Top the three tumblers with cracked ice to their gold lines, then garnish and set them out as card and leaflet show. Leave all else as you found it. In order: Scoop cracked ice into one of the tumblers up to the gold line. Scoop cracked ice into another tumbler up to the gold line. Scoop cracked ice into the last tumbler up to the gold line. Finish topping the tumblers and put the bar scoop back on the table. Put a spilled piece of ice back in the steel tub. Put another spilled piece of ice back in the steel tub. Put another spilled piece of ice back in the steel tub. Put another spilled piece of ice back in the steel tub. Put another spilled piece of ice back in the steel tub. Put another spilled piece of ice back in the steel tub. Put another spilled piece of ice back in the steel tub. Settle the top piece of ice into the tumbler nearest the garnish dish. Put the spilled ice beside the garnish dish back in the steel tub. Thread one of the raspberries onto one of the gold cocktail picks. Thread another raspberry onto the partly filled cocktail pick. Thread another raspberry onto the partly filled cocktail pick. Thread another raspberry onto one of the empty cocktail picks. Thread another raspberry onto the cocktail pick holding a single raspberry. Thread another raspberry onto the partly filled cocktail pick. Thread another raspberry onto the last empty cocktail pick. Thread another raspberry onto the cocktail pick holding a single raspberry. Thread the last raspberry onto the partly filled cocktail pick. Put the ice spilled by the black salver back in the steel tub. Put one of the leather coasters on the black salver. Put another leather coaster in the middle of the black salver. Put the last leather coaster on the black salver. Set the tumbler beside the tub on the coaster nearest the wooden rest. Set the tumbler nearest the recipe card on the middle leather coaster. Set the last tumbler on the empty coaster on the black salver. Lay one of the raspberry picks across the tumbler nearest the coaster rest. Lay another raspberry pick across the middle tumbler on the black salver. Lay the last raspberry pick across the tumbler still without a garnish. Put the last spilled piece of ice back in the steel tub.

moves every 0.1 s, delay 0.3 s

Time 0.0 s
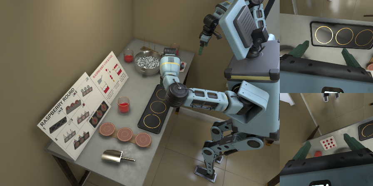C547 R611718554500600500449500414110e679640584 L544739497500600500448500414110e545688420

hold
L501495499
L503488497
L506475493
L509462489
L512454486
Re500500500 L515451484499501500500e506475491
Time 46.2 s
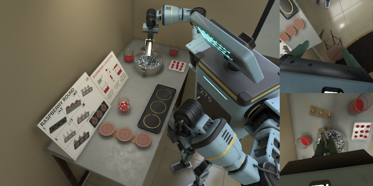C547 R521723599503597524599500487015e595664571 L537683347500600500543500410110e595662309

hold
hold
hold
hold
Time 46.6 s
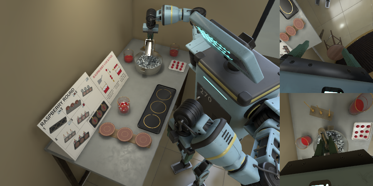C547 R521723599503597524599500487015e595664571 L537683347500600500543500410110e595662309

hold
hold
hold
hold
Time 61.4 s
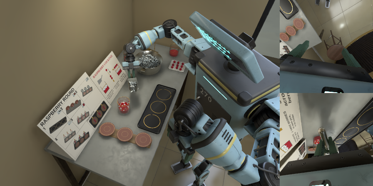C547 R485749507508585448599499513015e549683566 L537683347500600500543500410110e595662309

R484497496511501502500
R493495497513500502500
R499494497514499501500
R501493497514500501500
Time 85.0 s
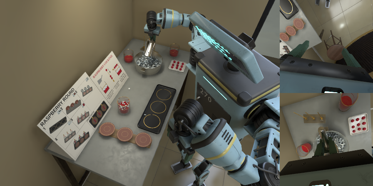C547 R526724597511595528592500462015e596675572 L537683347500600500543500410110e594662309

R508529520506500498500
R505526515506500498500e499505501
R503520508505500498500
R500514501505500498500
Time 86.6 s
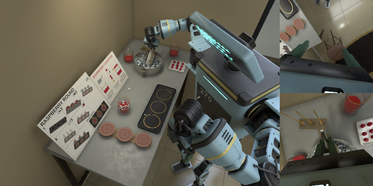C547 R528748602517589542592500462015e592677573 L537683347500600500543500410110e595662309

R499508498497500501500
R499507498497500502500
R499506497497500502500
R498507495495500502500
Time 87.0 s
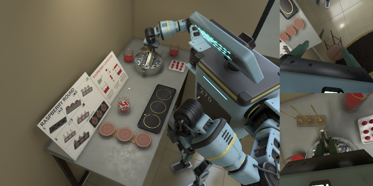C547 R527751601516591539592500462015e591679573 L537683347500600500543500410110e595662309

R497509494493500502500
R497510493492500503500
R497510492492499503500
R497508492493499503500
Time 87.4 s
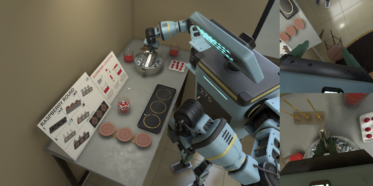C547 R527754600513594533592501461015e592680573 L537683347500600500543500410110e595662309

R496507492494500503500
R496506492495500502500e501508500
R497505492495500502500
R497504492496500502500
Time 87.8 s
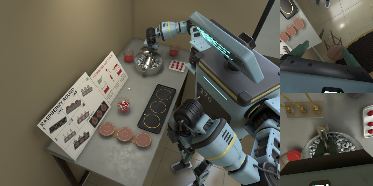C547 R526758597508597521593500462015e593682573 L537683347500600500543500410110e595662309

R496504492496500501500
R497504492496500501500
R497503493497500501500
R498502495498500501500
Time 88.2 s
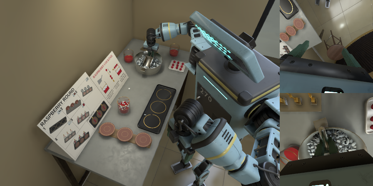C547 R524760594506599515592501462015e594685573 L537683347500600500543500410110e595662309

R498502495498500501500
R499500497496500502500
R499497500495500503500
R500494504493500503500
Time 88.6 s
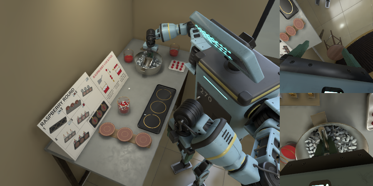C547 R523762591504599510592500462015e593686573 L537683347500600500543500410110e595662309

R502492505491500504500
R503491505490500505500
R502489505489500505500
R501490504487500505500
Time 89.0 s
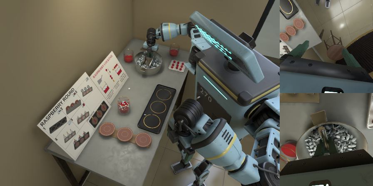C547 R523761590501600502593500462015e595687573 L537683347500600500543500410110e595662309

R501492505485500506500e501513498
R502491506483500507500
R503489507483500508500
R503486508484500507500
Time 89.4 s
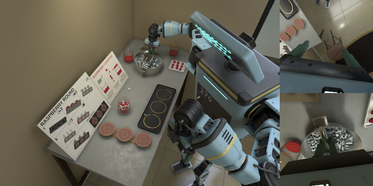C547 R524757593494599485592500462015e597689572 L537683347500600500543500410110e595662309

R503484506485499506500
R498488491489497505500
R493493475493495503500
R490496462497493500500e505506498
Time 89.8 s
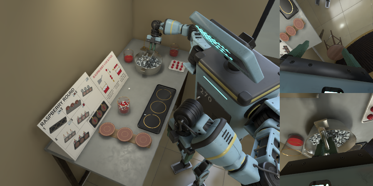C547 R525752596483590461592500462015e595694572 L537683347500600500543500410110e595662309

R487498454499492500500
R486499452500492500500
R487500452499492500500e499502500
R486500452499492500500e495503500
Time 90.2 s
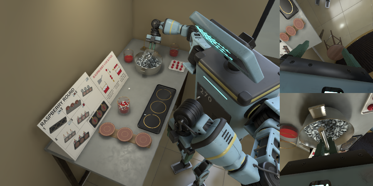C547 R523749586483585449595500469015e595696571 L537683347500600500543500410110e595662309

R485499452500492500500e491502501
R486499452500492500500e489501501
R486499452499492500500e485499502
R487500452499492500500e480498502
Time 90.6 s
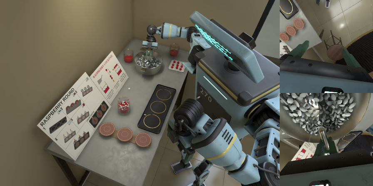C547 R516749565489584447598500480015e595697571 L537683347500600500543500410110e595662309

R486498452500491500500e478497502
R486500452500492500500e473497501
R485499452500492500500e470496500
R486499453500492500500e467494499
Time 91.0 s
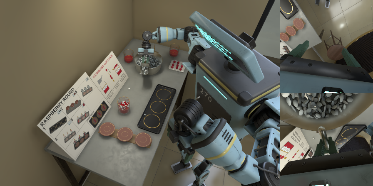C547 R511749546495584446600500491015e589697572 L537683347500600500543500410110e595662309

R487499455499492500500e467492498
R489498464499494500500e471493497
R493500476500496500500
R496499488
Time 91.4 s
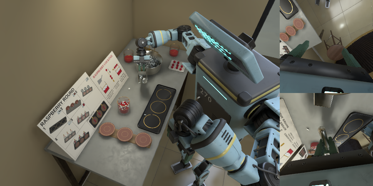C547 R504749522503585447600500506015e575695572 L537684347500600500543500410110e594663309

hold
hold
hold
hold
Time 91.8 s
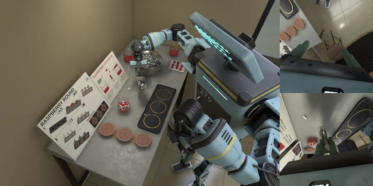C547 R500748510506585447599500513015e566692571 L537683347500600500543500410110e595662309

hold
hold
R493500499501500500500
R484500497502500500500
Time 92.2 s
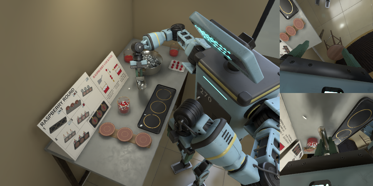C547 R500748510506584447599500513015e566692571 L537683347500600500543500410110e595662309

R474501495503500500500
R466501494504500500500
R462500493505500501500
R461500492505500501500
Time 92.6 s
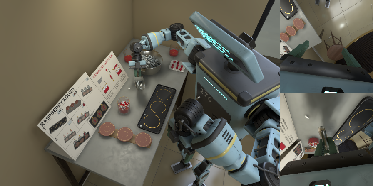C547 R497749509506585448599500513015e562691570 L537683347500600500543500410110e595662309

R462500493505500501500
R465500494506500501500
R473499494508500502500
R483497495511500502500
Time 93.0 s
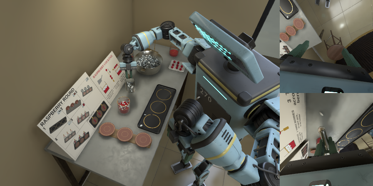C547 R483749507506588453599500513015e545684564 L537683347500600500543500410110e595662309

R493495497513500502500
R499494498514500502500
R501493498514500502500
R501492498513500502500
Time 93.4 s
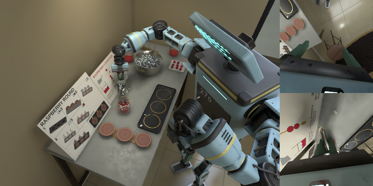C547 R470749504505593463599500513015e533680556 L537683347500600500543500410110e595662309

R501492497513500501500
R501493496512500501500
R501493496511500501500
R501494497510500501500
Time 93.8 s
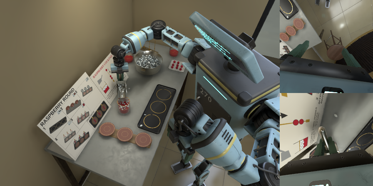C547 R469746503501599486599501513015e530677554 L537683347500600500543500410110e595662309

R500494497509500501500
R500495497508500501500
R501495496507500501500e493492492
R501496497506500501500
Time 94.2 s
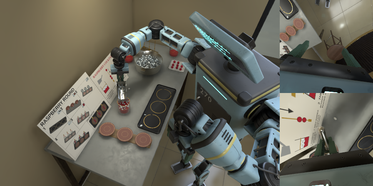C547 R469743501500600501599500513015e526675550 L537683347500600500543500410110e595662309

R501496497505500500500
R501496497505500500500
R500496497505500501500
R500496496505500501500
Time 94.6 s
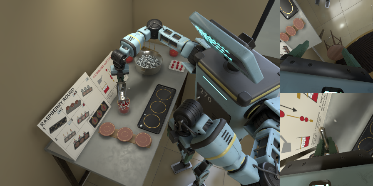C547 R469741499498599514599500513015e523672546 L537683347500600500543500410110e594663309

R501496496505500500500
R501496497505500500500
R500496497505500501500
R501496496505500501500
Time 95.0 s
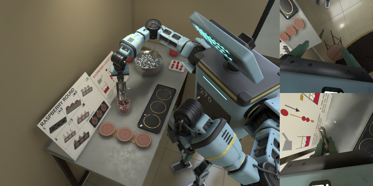C547 R469740498497597522599500513015e520670543 L537683347500600500543500410110e594662309

R501496496505500501500
R501495496506500501500
R500495495506500500500
R500495494506500500500
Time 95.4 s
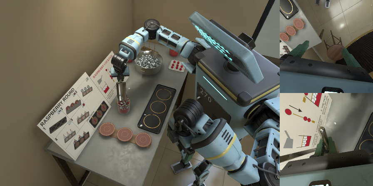C547 R470738497496595530599500513015e518669540 L537683347500600500543500410110e594662309

R501496495507500501500
R501496495507500501500
R501496496506500501500
R501496497505500500500
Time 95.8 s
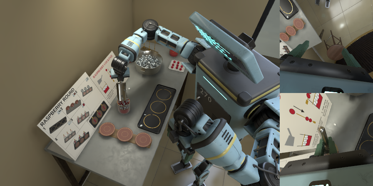C547 R470736494495592538599500513015e515667535 L537683347500600500543500410110e594662309

R500497497503500500500
R500498499
R500498500
R500498500499500500500
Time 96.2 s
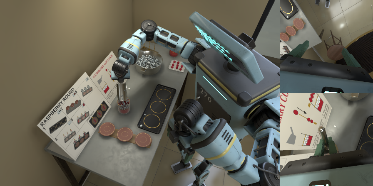C547 R470734493494588546599500513015e512665530 L537683347500600500543500410110e594662309

R500499503494500500500
R499500507489500499500
R499501511485500498500
R499502512483500498500
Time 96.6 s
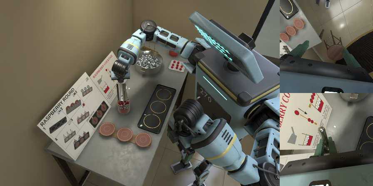C547 R470733492494588547599500513015e512665530 L537683347500600500543500410110e594662309

R499504511481500498500
R498507510481500498500
R498510509481500497500
R499511509482500497500
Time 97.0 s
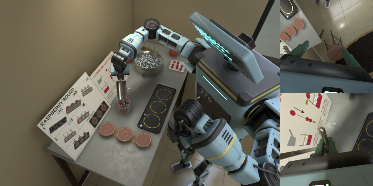C547 R470734496496596528599500513015e519669541 L537683347500600500543500410110e594662309

R501510513483500498500
R505508518485500499500
R512505529491500499500
R519502539496500500500
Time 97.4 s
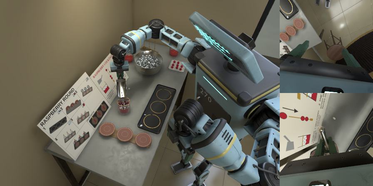C547 R469738501501600500599499513015e527674551 L537683347500600500543500410110e595662309

R523500544498500500500
R524499546499500499500
R524499547499500499500e537518515
R524500547499500500500e537521512
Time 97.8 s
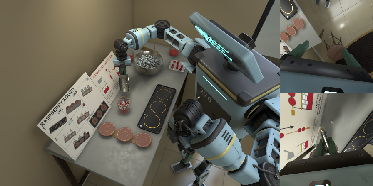C547 R474740514501599485599500513015e539681560 L537683347500600500543500410110e594662309

R524500547e534520510
R524500547
R524500547499500499500
R523499547
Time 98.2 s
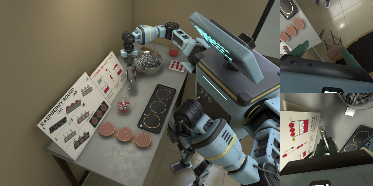C547 R485740535502599484599500513015e556689568 L537683347500600500543500410110e595662309

R523499547
R524500547500500500500
R524500548499500500500e521496503
R523499547e519489503
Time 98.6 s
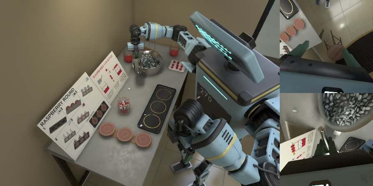C547 R495739556502598483599500513015e570694571 L537683347500600500543500410110e595662309

R521497544502500501500e517490502
R519495539504500501500
R514490529509500501500
R508485520515500502500
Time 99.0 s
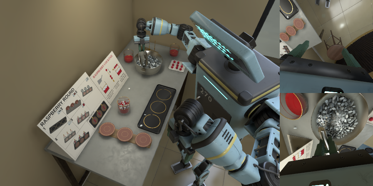C547 R505739575503598482599500513015e579693573 L537683347500600500543500410110e595662309

R505482516518500502500
R505481514518500502500e511495500
R505481513518500502500
R504482512517500502500
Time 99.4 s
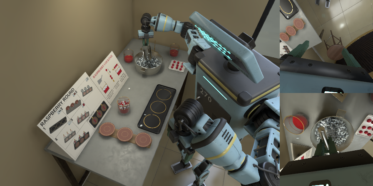C547 R512736590501600492599500513015e585690573 L537683347500600500543500410110e595662309

R503485510513501502500
R502490507509501501500
R501495503
R500498501501500500500
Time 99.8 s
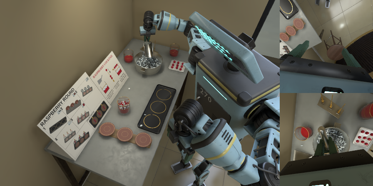C547 R514726597497597523599500513015e590687573 L537683347500600500543500410110e594662309

R500500500
hold
hold
hold
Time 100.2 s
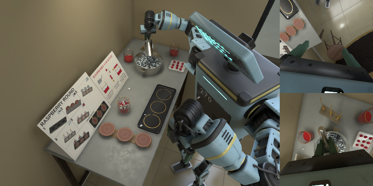C547 R515723599496595531599500513015e592685573 L537683347500600500543500410110e595662309

R502501499498502500500
R506503497496506500500e502497500
R510505496493511500500e505494500
R514507494490514500500
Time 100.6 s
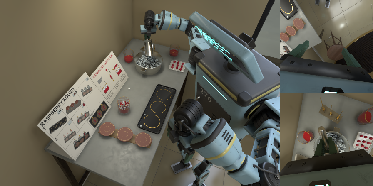C547 R515723599496595531599500513015e592686573 L537683347500600500543500410110e595662309

R518509493489515500500
R519511494490516500500e514495498
R520512494490516501500e515495498
R519511493489516502500
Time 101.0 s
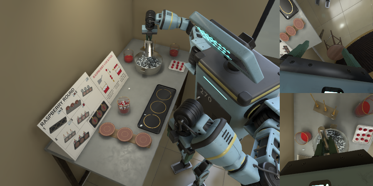C547 R518725598499597524600501500015e594684573 L537683347500600500543500410110e595662309

R518511493489516503500
R518512494490515503500
R517511494491515504500
R516510494491516504500e520515492
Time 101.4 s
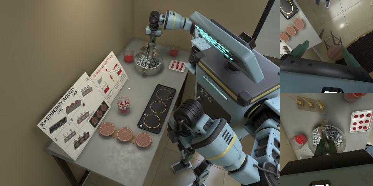C547 R527731594501600506596500473015e601685572 L537683347500600500543500410110e595662309

R515508495492515504500e518515492
R511505496495512502500e514509494
R503497500503508497500
R496489503509504493500
